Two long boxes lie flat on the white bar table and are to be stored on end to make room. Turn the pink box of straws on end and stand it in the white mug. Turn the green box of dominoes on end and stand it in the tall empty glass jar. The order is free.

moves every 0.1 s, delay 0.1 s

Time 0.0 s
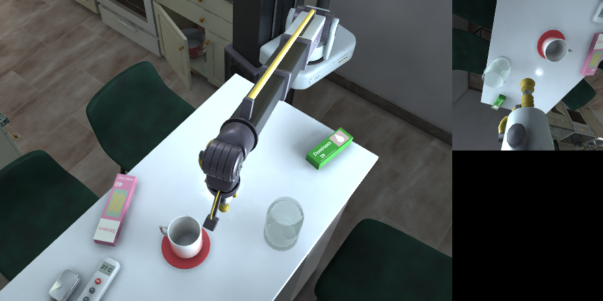C556 R499732362500600499400500502040e507694384

hold
R503502503498498501500
R508504509496496503500
R515507516492493504500
R521510522490490506500
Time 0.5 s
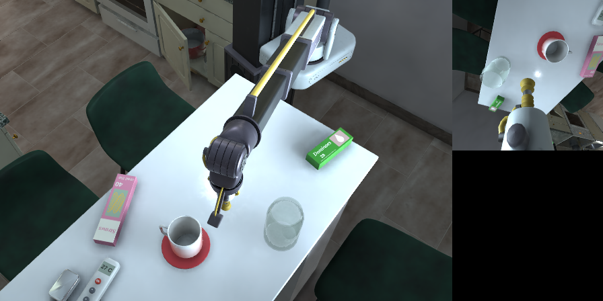C556 R501733364498600496400498499040e509694387

R524512525488488507500
R525513527487487508500
R527514529486486508500
R529515531487485508500
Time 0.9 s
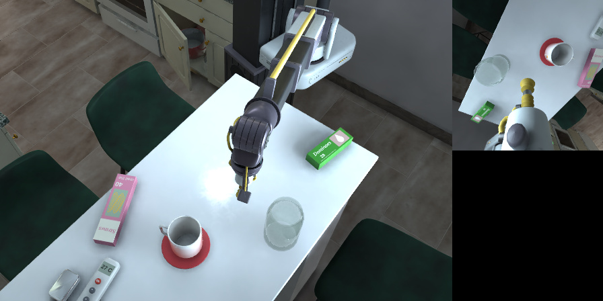C556 R510738375491597478402487483040e520700404

R532517534489484507500
R535520537490484507500
R537522540493484506500
R539523540495484506500
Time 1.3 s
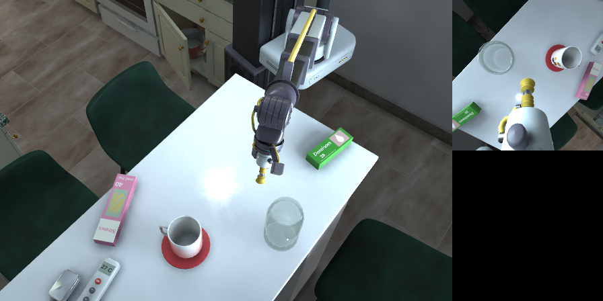C556 R523745389488591461410473466040e534710426

R538524540498485505500
R539525541501485505500
R538525540503486504500
R537525539505486503500
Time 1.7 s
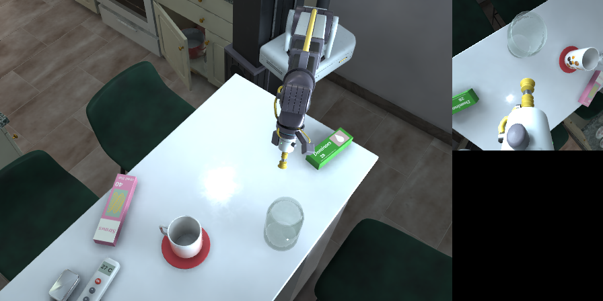C556 R539755405490590457421466448040e547721446

R538526540507487502500
R538526540508488502500
R538526540510488501500
R537527539512488500500
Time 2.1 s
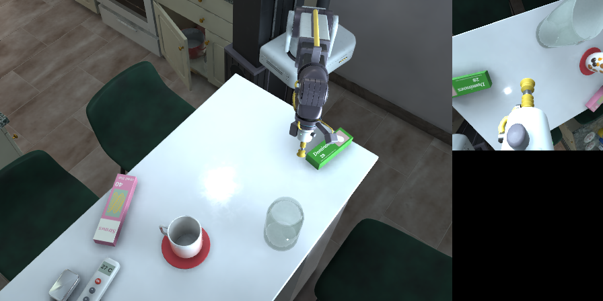C556 R554765421494593464433469432040e559729459

R536528538514489499500
R536530538515491499500
R534531536515492499500
R530533533515493499500
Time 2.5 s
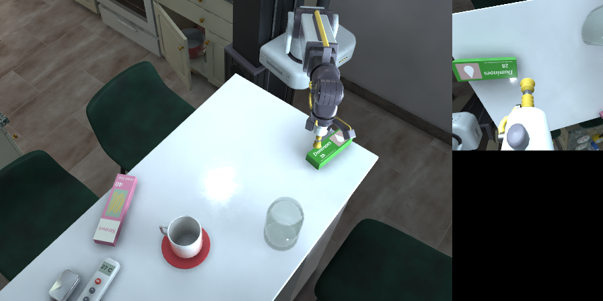C556 R568777436498598482444484419040e569738468

R524534525512495499500
R516534517509497499500
R510529510506499499500
R506523507505500500500
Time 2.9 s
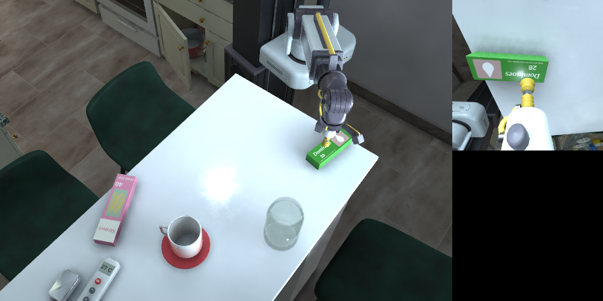C556 R577790446500600497449497414040e577748471

R504514503
R502506501501500500500
R500501500
hold
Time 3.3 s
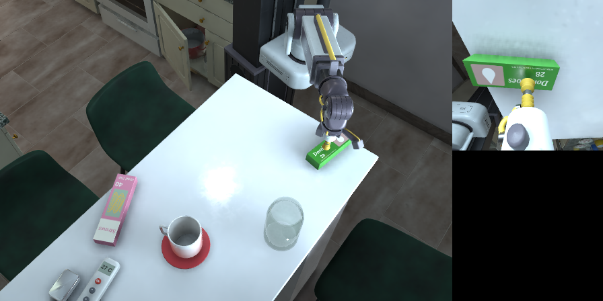C556 R578795447500600500449500414040e578754471

hold
R500500500500500500460
R500502500
R500505501
R500506501
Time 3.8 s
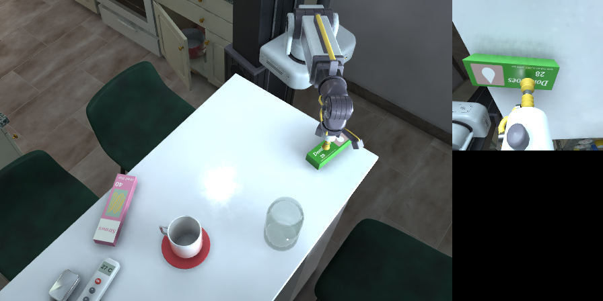C556 R578795447500600500449500414040e578754471

R500506500
R500506500
R500506500
R500506500
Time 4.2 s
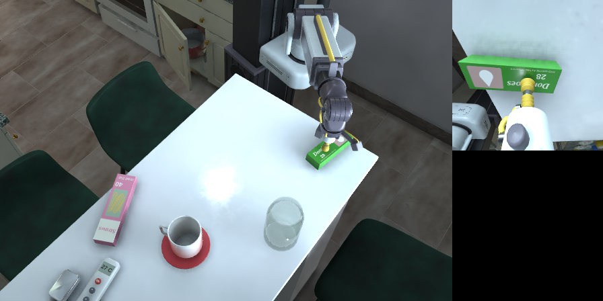C556 R578798447500600500449500414000e578756471

R500506500
R500505500
R500500500
hold
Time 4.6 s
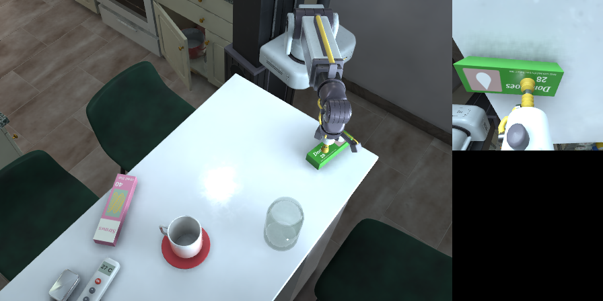C556 R578800447500600500449500414000e578757471

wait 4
R496489499498500503500
R492479497495500506500
R485469494491500510500
R480467491489500513500
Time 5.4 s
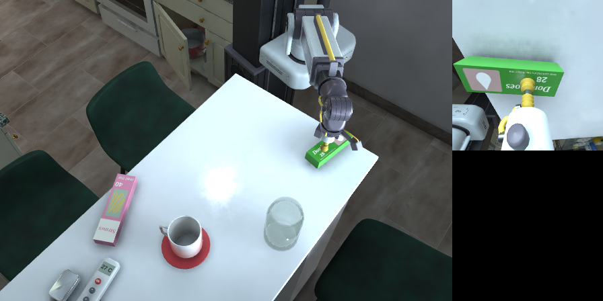C556 R577796447496600497449495414000e578754472

R473470488488500515500
R469476486488500515500
R466481485487500515500
R464484484487500516500
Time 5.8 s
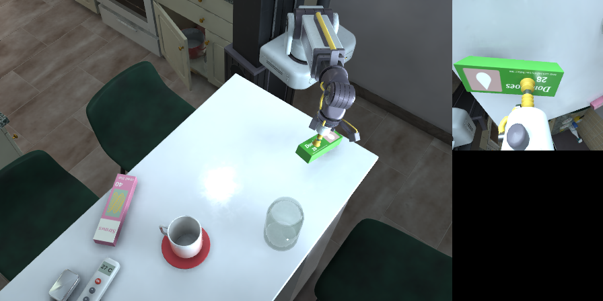C556 R567784442478596481452472417000e578747475

R464486484487500516500
R463487484487501516500
R463489484486501516500
R462490484486500516500
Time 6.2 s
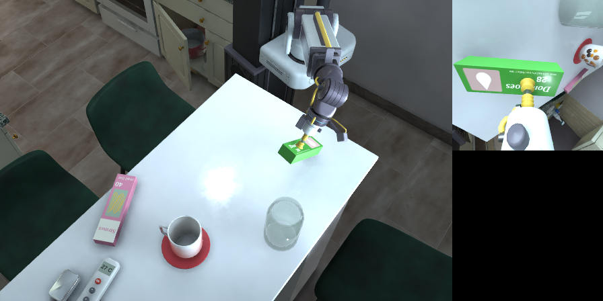C556 R552778436458584465461448424000e574747476

R462491484487500516500
R462492484487500516500
R463493484487500516500
R462495483487500516500
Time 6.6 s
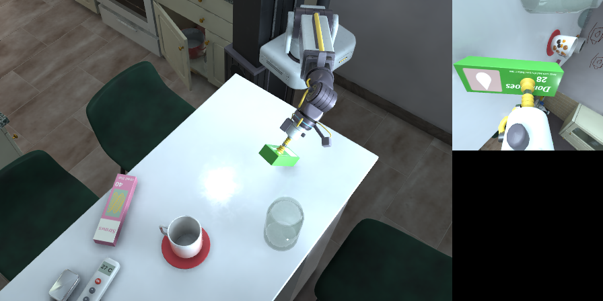C556 R537775429441565451474428436000e568751476

R461496483486501516500
R462498483486501516500
R461499483486500516500
R461500483487500515500
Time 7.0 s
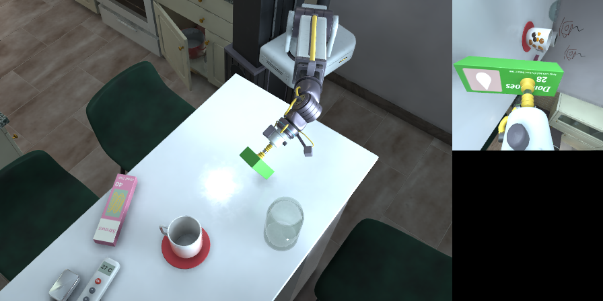C556 R522773422429540442491413451000e560759475

R462501484488500515500
R464503485488501514500
R469506487490500512500
R473509488492500510500
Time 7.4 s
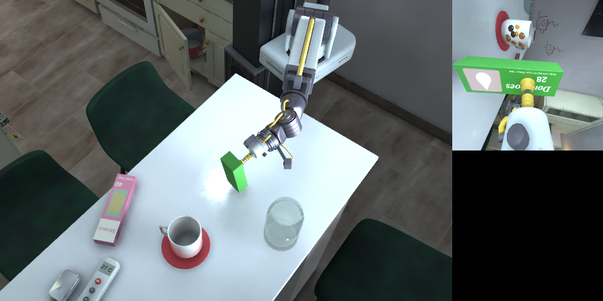C556 R507774416424514437510406467000e550770470

R480511491495500507500
R486511494496500504500
R493507497
hold
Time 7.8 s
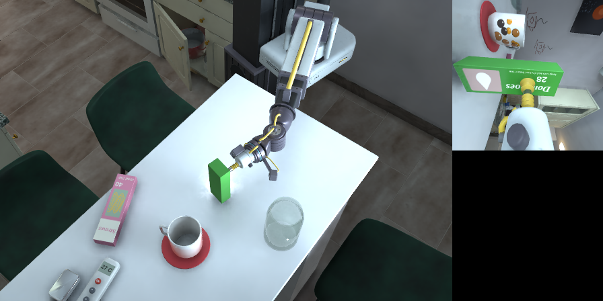C556 R498778412423501436520405475000e543778466

hold
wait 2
R500501501
R500503501500500501500
R500505500
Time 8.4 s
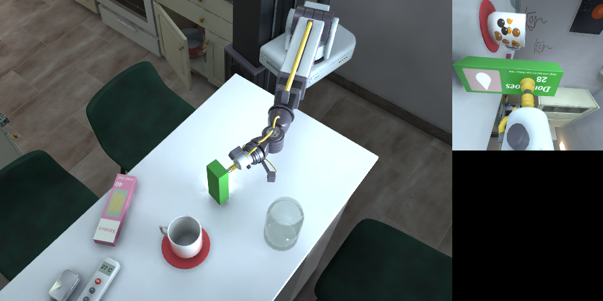C556 R498779411423500436520405476000e543779466

R500505500
R500505500
R500504500
R500503500
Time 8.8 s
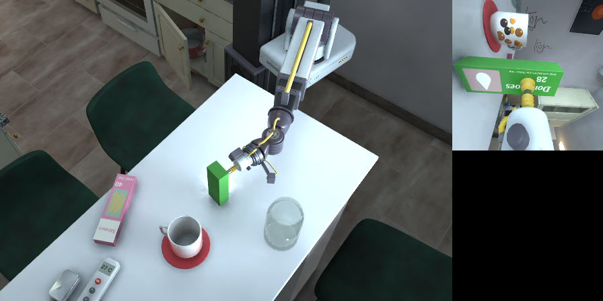C556 R498781412423500436521405475000e543781466

R500502500
R500502500
R499503500
R500500500
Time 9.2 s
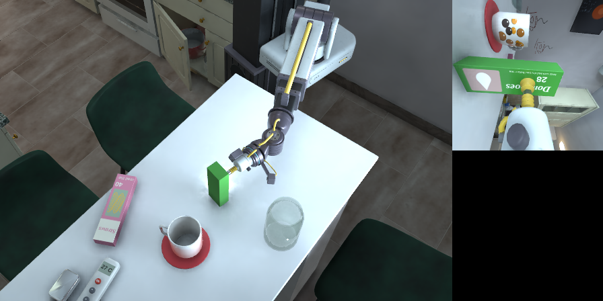C556 R498782412423499436521405476000e543782466

hold
hold
hold
hold
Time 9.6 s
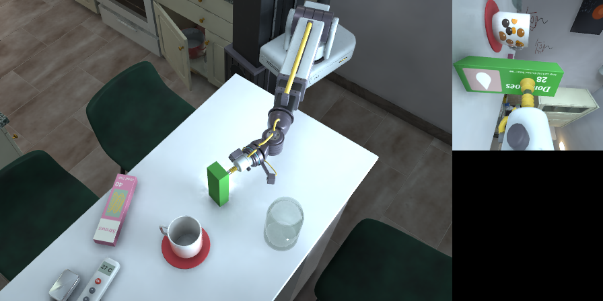C556 R498782412423500436521405476000e543782466

hold
R499500499500500500530
hold
hold
R500500500
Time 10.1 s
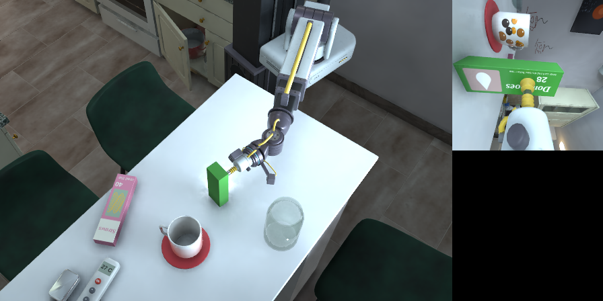C556 R498782411423500436521405476040e542782466

hold
hold
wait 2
R505498504502500497500
R509496508505500494500
